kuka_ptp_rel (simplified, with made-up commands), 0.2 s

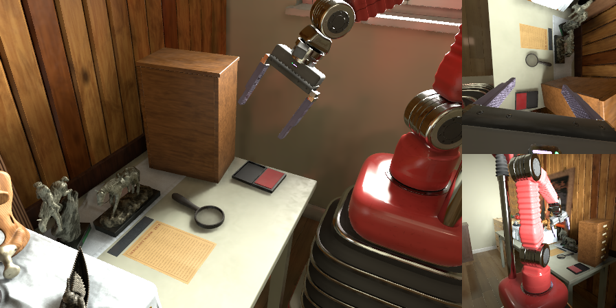R joints -33 -13 129 -6 35 -45, 414 234 1031, 43 20 -88, 90 -18 40, 125. Camera 124 983 1416, 38 -76 -53, -89 -46 2

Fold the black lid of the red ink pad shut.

PTP_REL {A1 2.94, A2 3.97, A3 -0.52, A4 -0.37, A5 -0.85, A6 10.22}
